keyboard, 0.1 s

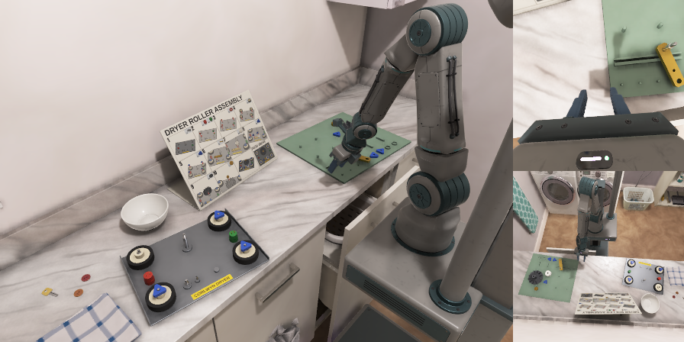R 257 734 1027, -23 91 33, 79 -2 61, 43. Base. Camera 821, -2 59 81, 100 4 0

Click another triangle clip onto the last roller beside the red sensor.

> d17 w15 e1
